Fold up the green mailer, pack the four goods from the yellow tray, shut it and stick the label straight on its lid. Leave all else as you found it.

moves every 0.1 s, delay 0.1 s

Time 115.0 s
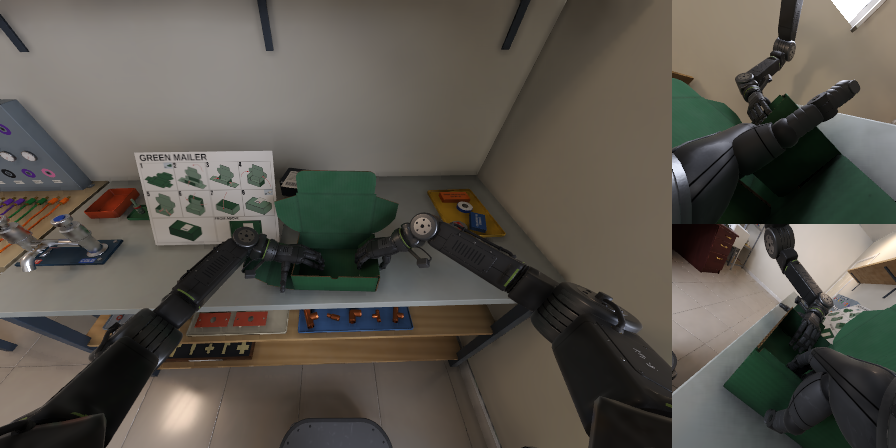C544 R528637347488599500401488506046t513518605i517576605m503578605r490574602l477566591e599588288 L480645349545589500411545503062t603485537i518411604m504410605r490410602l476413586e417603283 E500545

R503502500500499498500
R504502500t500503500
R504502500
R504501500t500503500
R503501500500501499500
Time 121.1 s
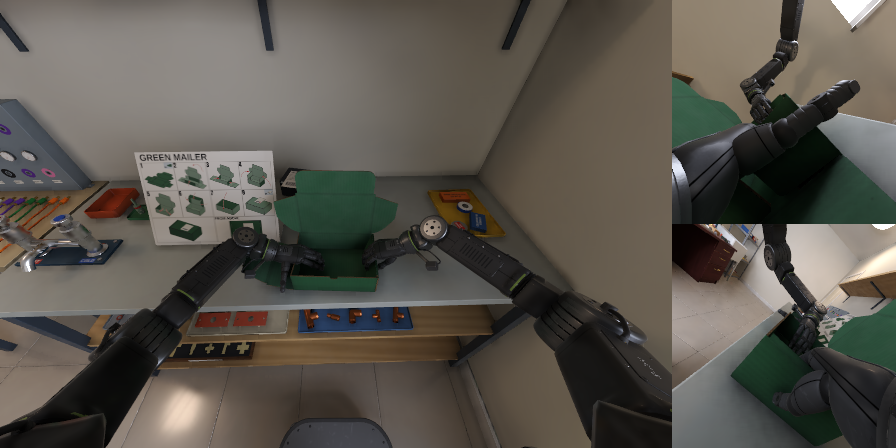C544 R531638347478597501403478504015t513538603i518565605m504566605r490566602l477573592e600590285 L480645348545589500411545503062t603485537i518411604m504410605r490410602l476413586e417603283 E500545

R499500500499502492500t501518492i500492499m500500499r500498499
R498501500499502488500t501514494i500495499m500501500l500499500e498489510
R497502500499502486500t501511495i500496499m500502500l500498500
R496503500499501485500t501509496i500496499
R496504500499501484500t500507497i500497500r500498500
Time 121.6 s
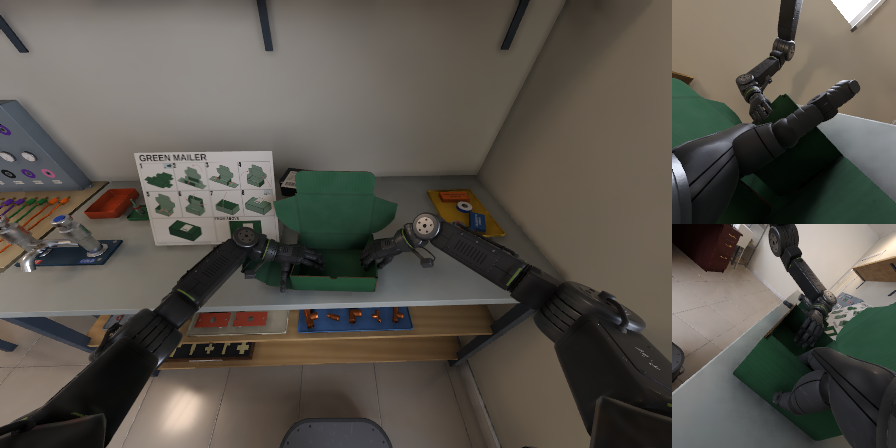C544 R531638347494600500400494505016t513539603i518566605m504569604r490567601l477570592e598586289 L479645349545590500411545503062t603485537i518411604m504410605r490410602l476413586e417603283 E500545

R496505499499501484500t500507497i500498500l500499500
R496506499499501484500t500506497l500499500
R497505499500500489500t500506498i500498500m500501501r500499500
Ri500499500l500499500
R499503499500500497500
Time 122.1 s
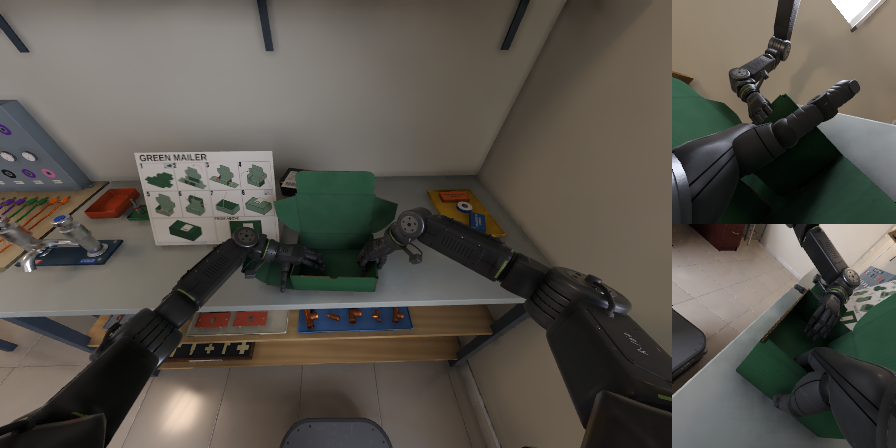C544 R531639347512599499401512506019t513537604i518567605m504570605r490567601l477569591e596584293 L480645349545590500411545503062t603485537i518411604m504410605r490410602l476413586e417603283 E500545

Rt501509497i500497500m500499500l499499500
Rm500498500
Rl500499500
Rt502517492i499492499m500496499r500498500l500498500
Rt504529484i499485498m500493499r500496500l500497500
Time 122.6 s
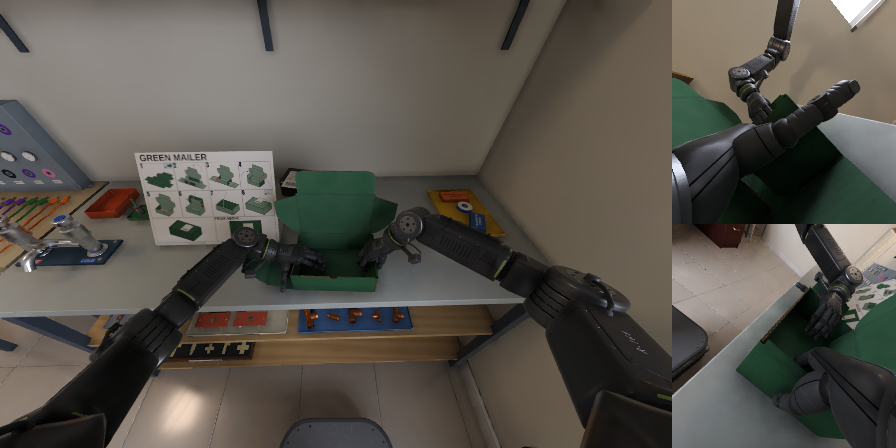C544 R531639347514599499401514506017t513538604i518567605m504568605r490567601l477567591e595584293 L480645349545589500411545503062t603485537i518411604m504410605r490410602l476413586e417603283 E500545

R499503499500500501500t505533479i499483497m500492498r500495500
R499502499500500502500t505533479i500483496m500492498r500495499l500498500
R498501499500500504500t505531481i500482496m500492498r501494499l500498500
R498501499500500504500t505530482
R498500499500500505500
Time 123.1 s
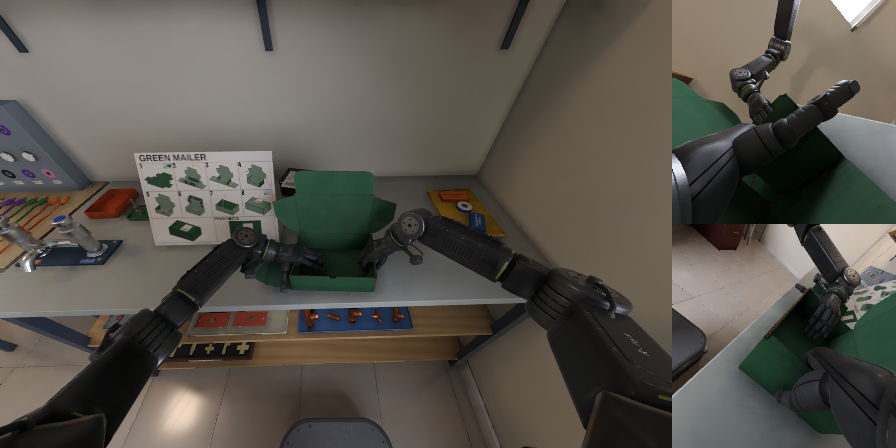C544 R531640347510600499401510507009t513543603i518564605m504565605r490565601l477564591e596584292 L479645349545590500411545503062t603485537i518411604m504410605r490410602l476413586e417603283 E500545

R498500499500500505500
R498501499500500504500
hold
hold
hold
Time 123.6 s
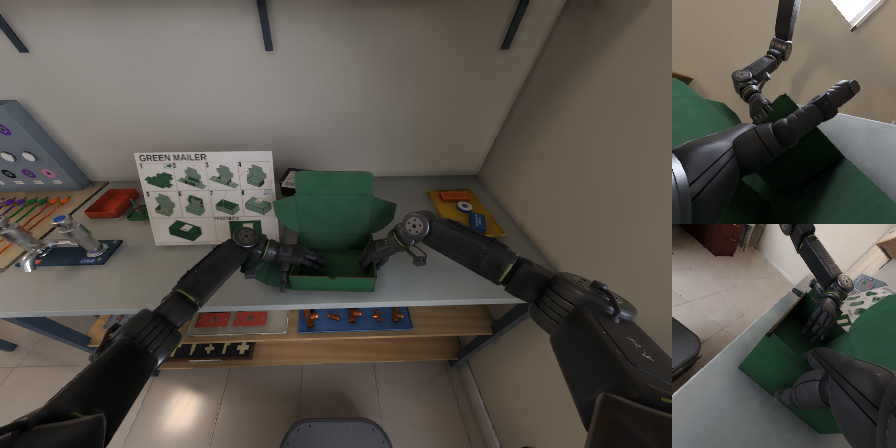C544 R531640347505600499400505506008t513543603i518564605m504565605r490565602l477564591e597585291 L479645349545590500411545503062t603485537i518411604m504410605r490410602l476413586e417603283 E500545

R499503499t504523487i499486497m500495499r500495499
R500505499t503518490i499488497m500496499r500496499
R501507499t503515493i499490498m500497499
R502509499t503512494i499491498m500498499r500497500
R502511499t502511496i500492499m500498500
R501512499t502509496i500494499m500499500l501500500
R501513499
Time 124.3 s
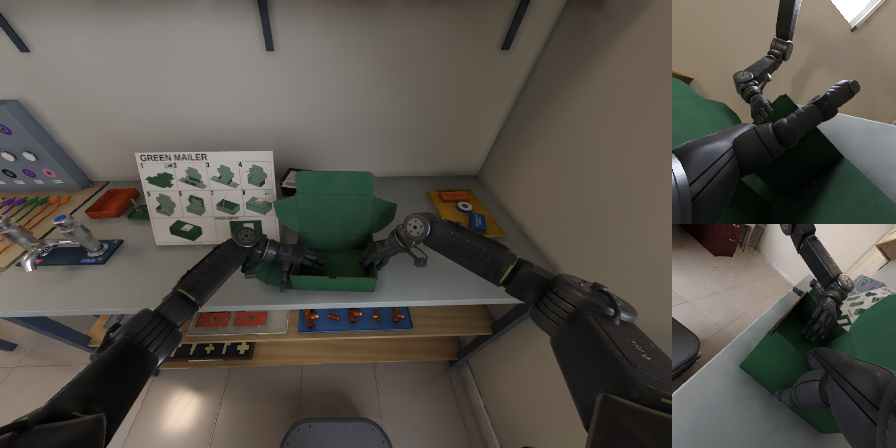C544 R532641347505600500400505506008t513543603i517563605m504565604r490564602l477564591e598586291 L480645349545589500411545503062t603485537i518411604m504410605r490410602l476413586e418603284 E500545

R501514499i500496499
Rt501512494i500496500l499500500
R502513499
Ri500497500m500501500
Rt501512495
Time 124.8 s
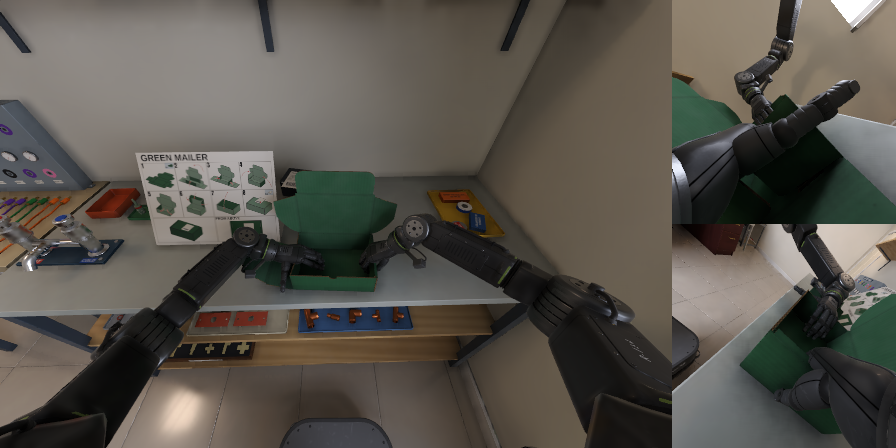C544 R532642348505600501400505506008t513542603i518562605m504564604r490563602l476564591e597586291 L480645349545589500411545503062t603485537i518411604m504410605r490410602l476413586e418603285 E500545

hold
hold
hold
R503514499t502518491i500494499m500498500r500498500l501500500
R504516499t502522488i500492499m500497500
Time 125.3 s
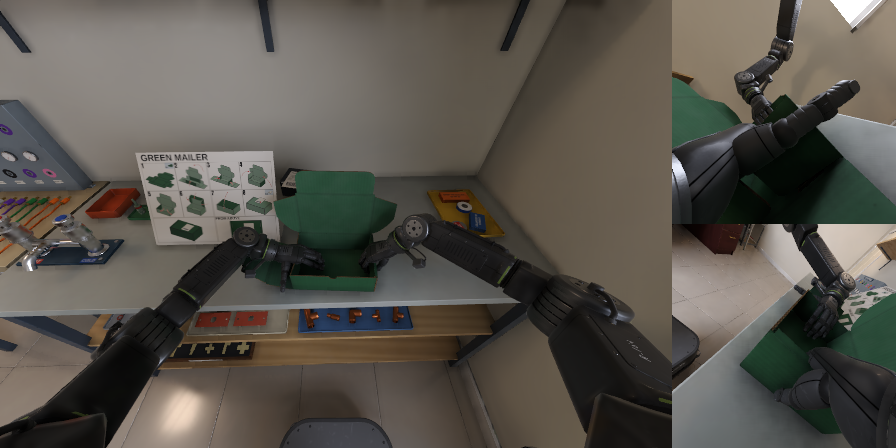C544 R532642348505600501400505506008t513542603i518561604m504565604r490563602l476564591e597586291 L480645349545589500411545503062t603485537i518411604m504410605r490410602l476413586e418603285 E500545

Rt503523488i499491499m500495500r500498500l501498500
Rt503524488r500498500
Ri499492498r500497500
Ri500492498m500499499
hold
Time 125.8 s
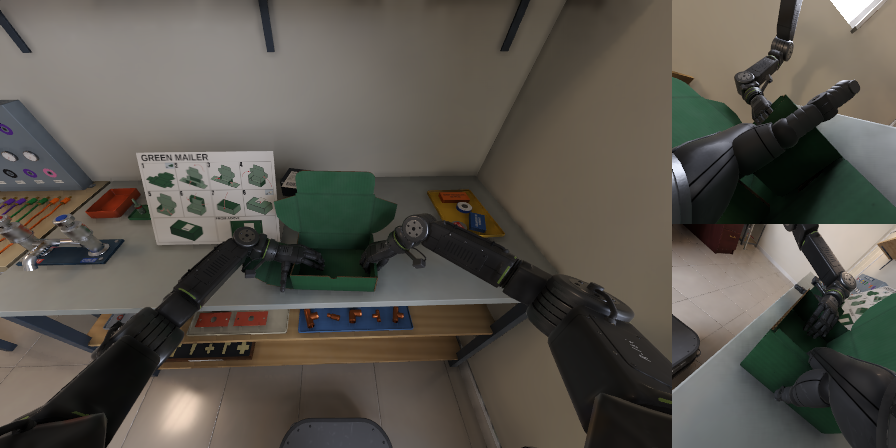C544 R532642348506600501400506506005t513543604i517559605m504561604r490561602l477562591e597586292 L480645349545589499411545503062t603485537i518411604m504410605r490410602l476413586e418603285 E500545

R504516499498500501500t503524487
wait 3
R504517499t502519491i500495499m500500501
Rt501516492i500497499m500501500r500498500
R505518498t501513494i500498499m500502500
Rt501512495i500499500m500502500r500499500
Rt501511496
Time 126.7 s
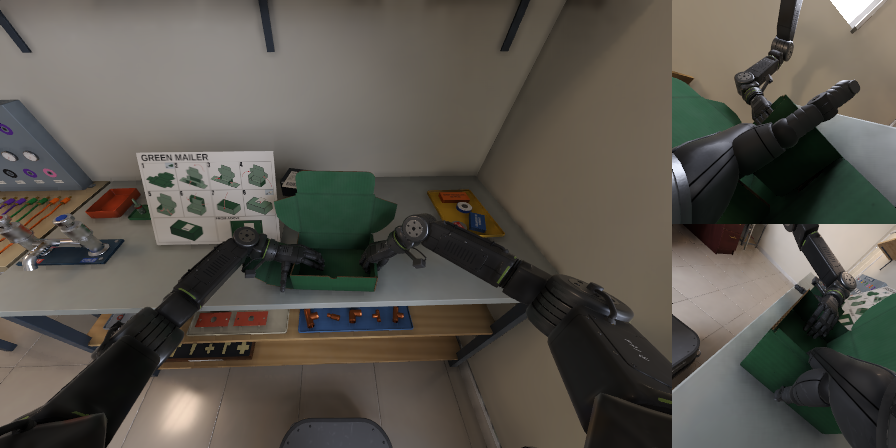C544 R532642348505600501400505506006t513542604i518560604m504563604r490561602l477562591e597586292 L480645349545589499411545503062t603485537i518411604m504410605r490410602l476413586e418603285 E500545

Rt501510496i500499500
Rt501509496i499500500m500501500
R505515499
Ri500501500
hold
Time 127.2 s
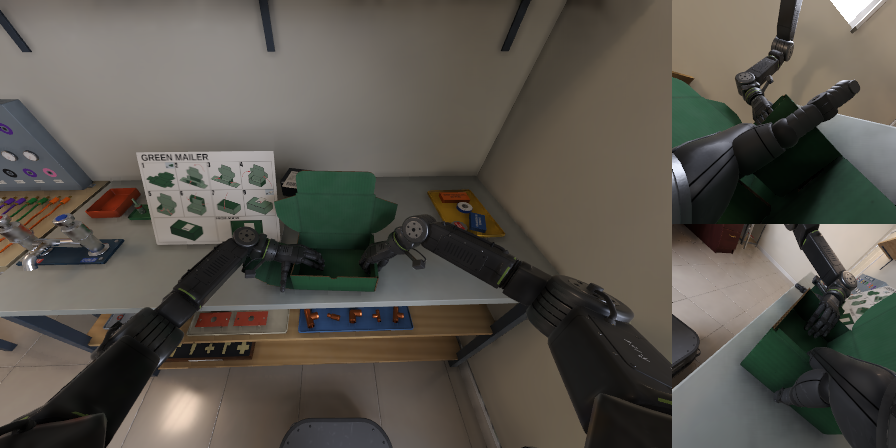C544 R532643348506600502400506506009t513541604i517560605m504564604r490561602l477562591e598586291 L480645349545589500411545503062t603485537i518411604m504410605r490410602l476413586e418603285 E500545

Rt501509497
Rl500501500
R505514498497500500500t501511496i500499500 L502506499
R505513498497500497500
R504512498497500496500 L502500499
R503512498497500494500l501500500 L502491499
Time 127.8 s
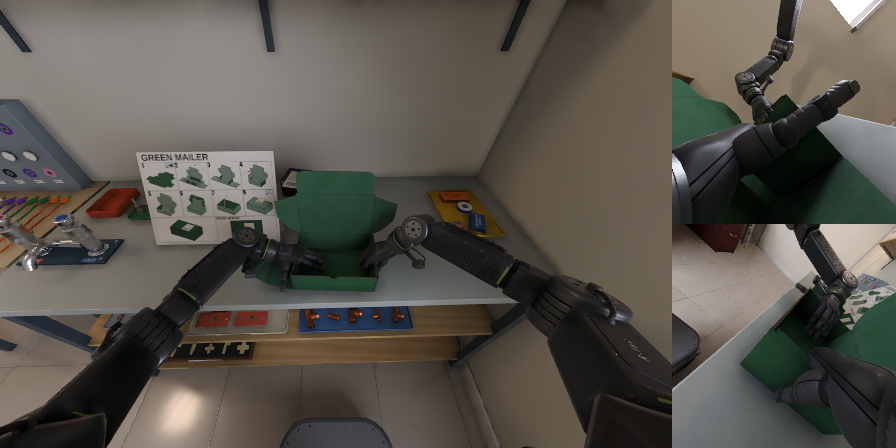C544 R532642348508600502400508506008t513542604i518561605m504564604r490561602l476563591e597586292 L480645349545589500411545503062t603485537i518411604m504410605r490410602l476413586e418603285 E500545

R502511498 L501479499
R502511498498500496500 L501466500e485490500
L500457500500500500500
L501451500
L501458500
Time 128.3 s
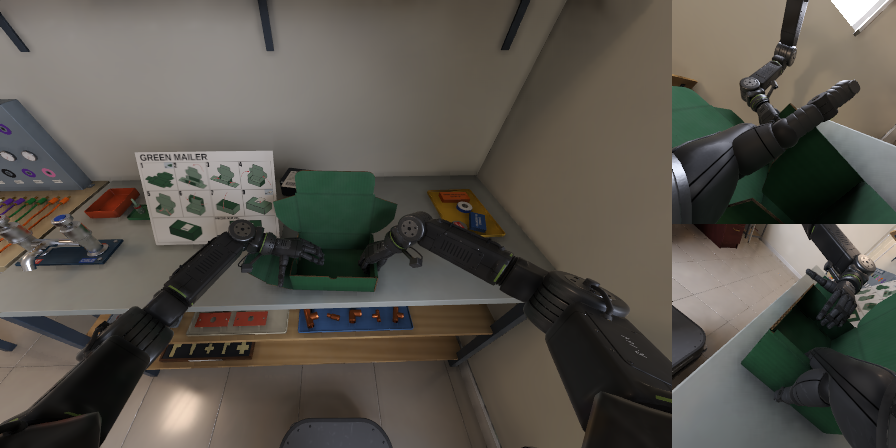C544 R532642347512599501401512506008t513542604i518561604m504564604r490561602l477563591e596585292 L480633348545589500411545503062t603485537i518411604m504410605r490410602l476413586e412599284 E500545

L501474500
hold
L500498500
hold
hold
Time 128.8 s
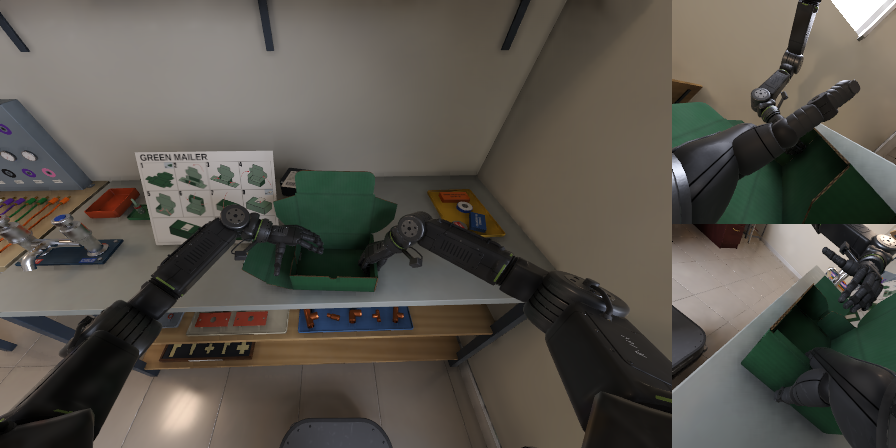C544 R532642347511599501401511506008t513542604i517561604m504564604r490561602l477563591e596585292 L480624348545589500411545503062t603485537i518411604m504410605r490410602l476413586e411597285 E500545

L491495499499495503500t496506513i500503501m500503500r500503500l501501501
L482489498499490507500t482515536i500508501m500508500r500508500l501505503
L476484496499486510500t461518552i500512501m500512500r500512500l501508504
L474483496498485511500t439512551i500505500m500510500r500505500
L474483496498485511500t426501534i500504500m500505500r500505500l501501501
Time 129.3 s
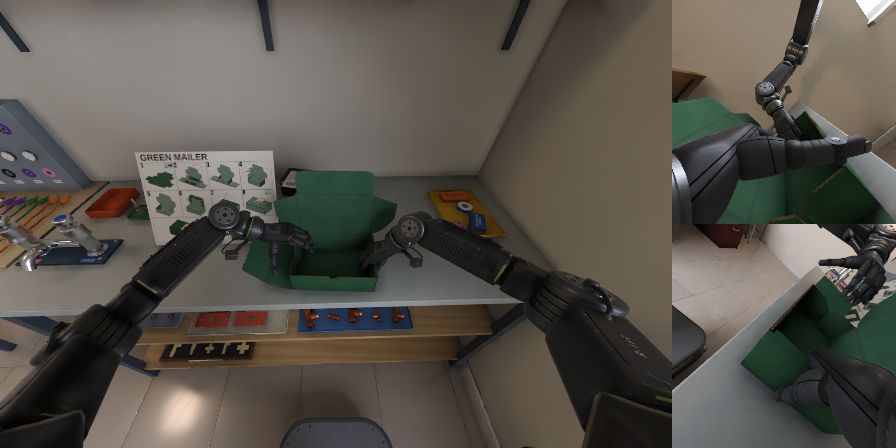C544 R532642347512599501401511506008t513542604i517561604m504564604r490561602l477563591e596585292 L472620347536593504407536490070t567504589i518422605m504421605r490420602l476420590e402593281 E500545

L473484497498485510500t446495516i500502500m500502500l501502501
L471485497498485510500t470497504
L468488497498485509500t491499500
L457495498500487504500t498499499
L445502499502488498500t499498500e473486468
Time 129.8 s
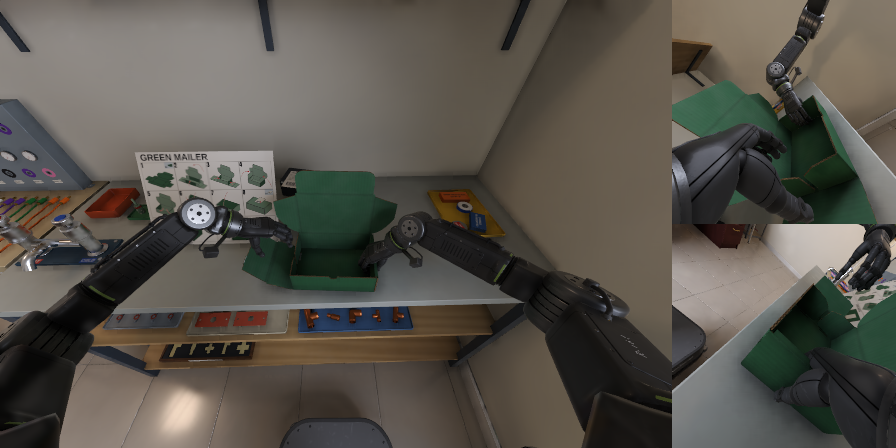C544 R532642347511599501401511506008t513542604i517561604m504564604r490561602l477563591e596585292 L458614346522597508408523468065t513500605i518423605m504423605r490423602l477423591e392586274 E500545

L435509499503489494500i500501500m500501500e473487462
L431512499504489492500t500489501i500507500m500504500
L433515499504490491500t500498500i500501500m500501500
L440518499504491491500t501490500i500505500m500503500
L459526500505493491500t500504499i500496500m500498500
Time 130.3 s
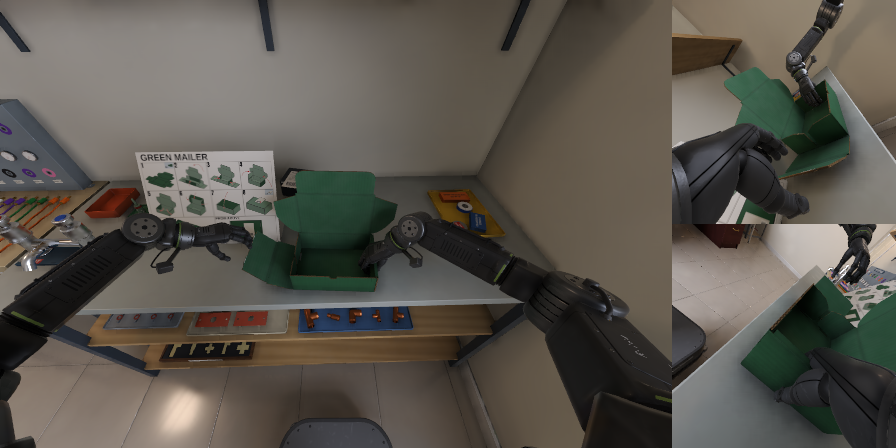C544 R532642348512599501401511506008t513542604i517561604m504564604r490561602l477563591e596585292 L430619346531593517417536456055t513494605i518427606m504426605r490423602l477423591e383582259 E500545

L479535500505496491500
L495542500505499491500
L502542500505500492500
L503529500504500495500
R503511498 L503515500
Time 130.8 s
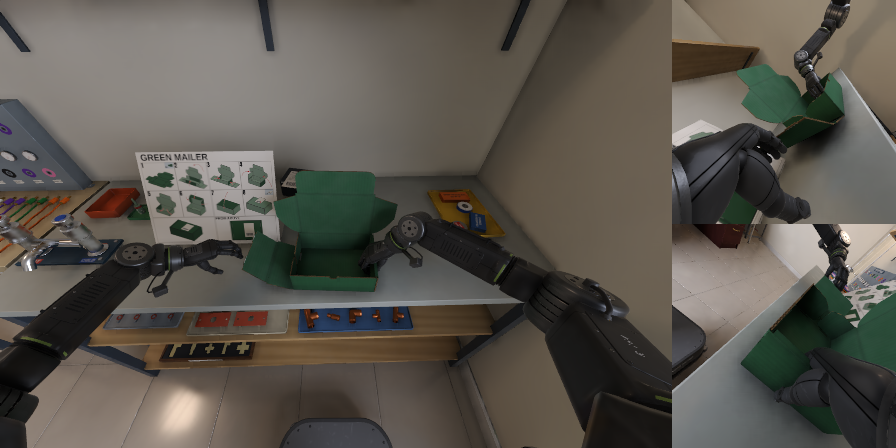C544 R532642348511599500401511506008t513542604i517561604m504564604r490561602l477563591e596585292 L426634346542587525424549457061t513497604i518424606m504424605r490423602l477423591e388593256 E500545

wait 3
L501500500
hold
hold
L501499501
hold
hold
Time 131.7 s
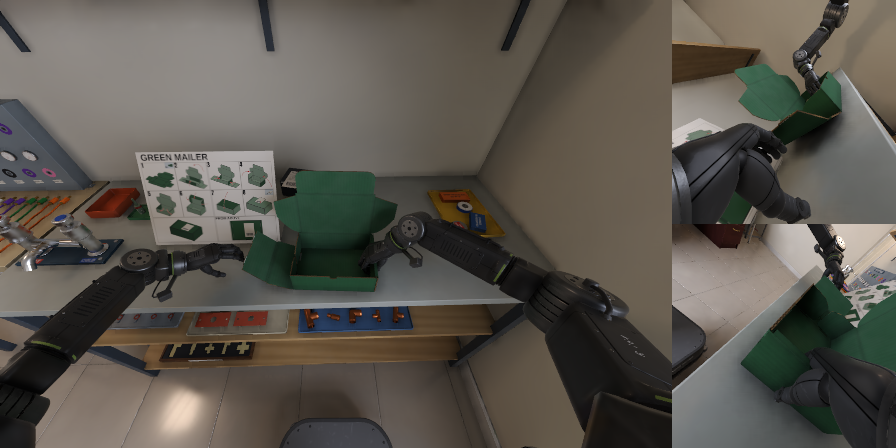C544 R532642348511599500401511506008t513542604i517561604m504564604r490561602l477563591e596585292 L426635346542587526424549457061t513497604i518424606m504424605r490423602l477423591e388594256 E500545

hold
R503510498 L513500500500500499500
R503509498 L525500500501501497500e503504500
L534499500502501496500
L536496500503502496500
L535492499503504495500
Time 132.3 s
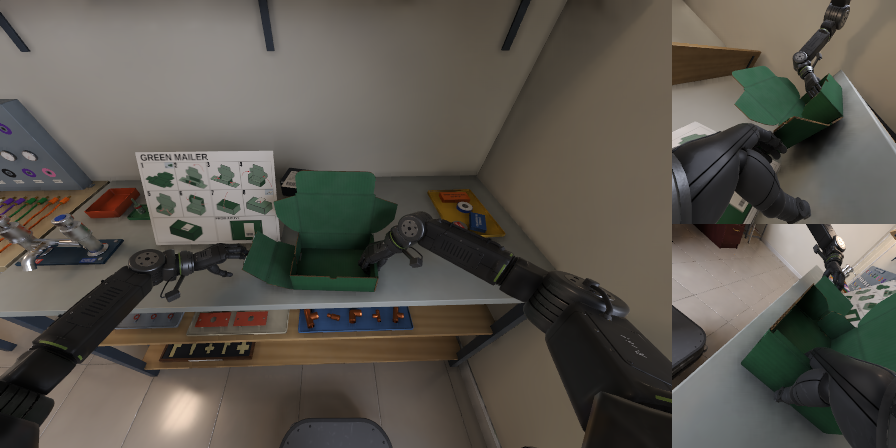C544 R532642347512599500401512506008t513542604i517561604m504564604r490561602l477563591e596585292 L434635346545585526426552458061t513497604i518424606m504424605r490423602l477423591e390595256 E500545

L533487500503505493500
L532483501504506492500
L532483501504506491500
L533486501504507491500
L534489501504507490500
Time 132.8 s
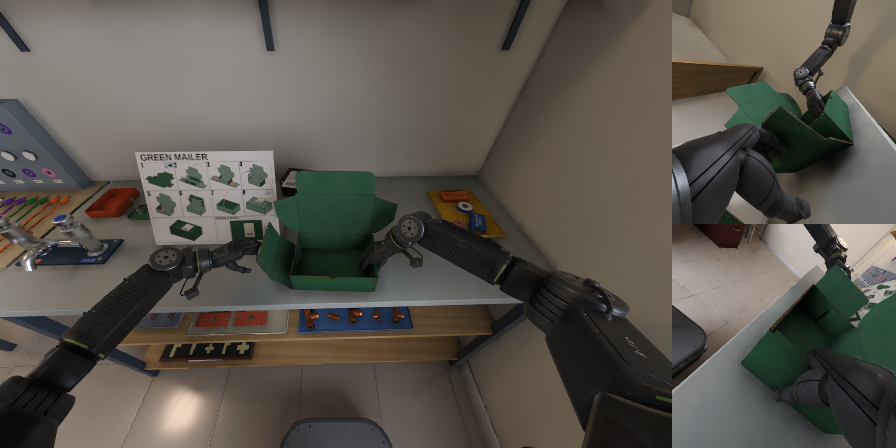C544 R532642347512599500401512506008t513542604i517561604m504564604r490561602l477563591e596585292 L448629346556578527429562467061t513497604i517424606m504424605r490423602l477423591e394600258 E500545

L535491501505507490500e517513511
L535492502504507490500
L535496501503507492500
L534499501502507495500
L532502501501506499500i501498499
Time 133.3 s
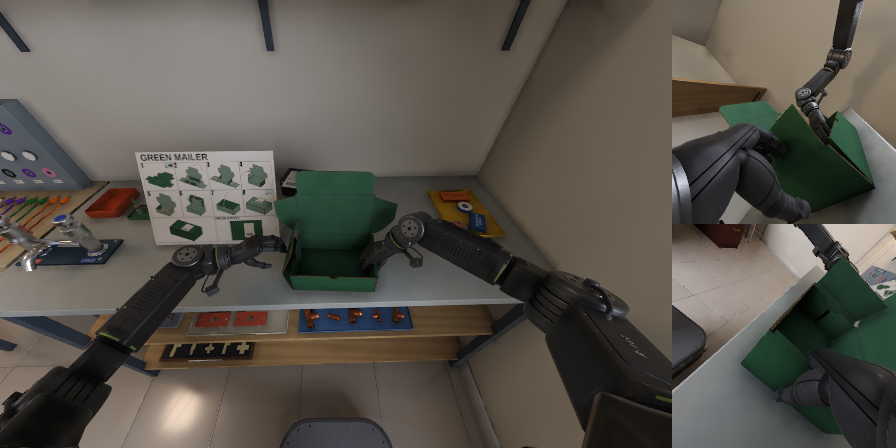C544 R532642347512599500401512506008t513542604i517561604m504564604r490561602l477563591e596585292 L462625347569568524435573478060t513497604i517425606m504424605r490423602l477423591e402605263 E500545

L530503501500506501500
L526504501499506505500
L522505502497506509500i501499500
L516506503496506514500
L511508504496507519500i500501501
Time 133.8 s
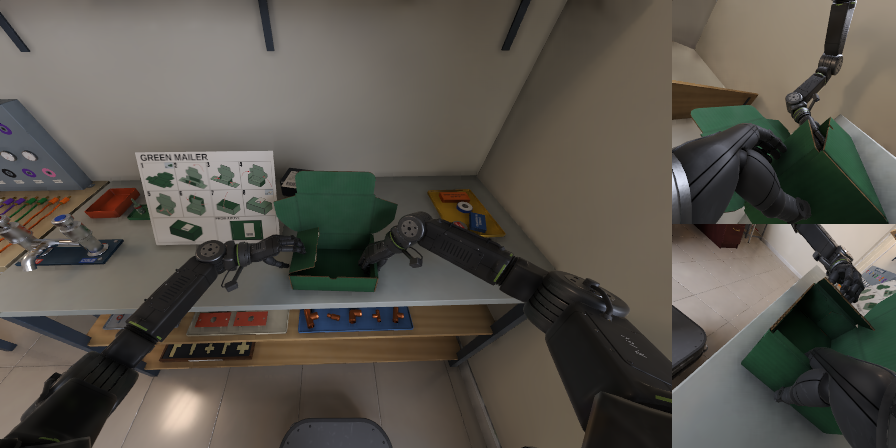C544 R532642347512599500401512506008t513542604i517561604m504564604r490561602l477563591e596585292 L474627347567572517430569483062t513497604i518423605m504423605r490423602l477423591e405605270 E500545

L508509504496507522500
L507509504496507522500
L505506503497505516500i499501500m499501500e499484519
hold
hold
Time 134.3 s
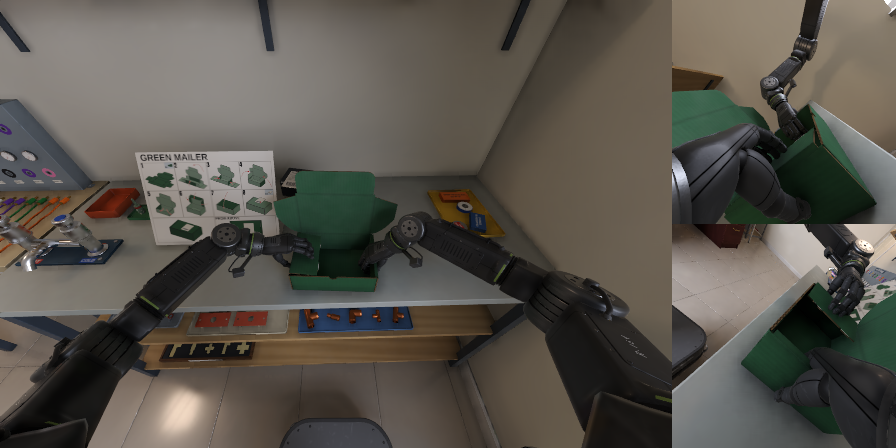C544 R532642347512599500401512506008t513542604i517561604m504564604r490561602l477563591e596585292 L476630348546588507412547487062t513497604i518423605m503423605r490423602l477423591e405598278 E500545

L501501500500500501500
hold
Lm500501500
hold
L501501500500501503500t500495500r500505500l499505501
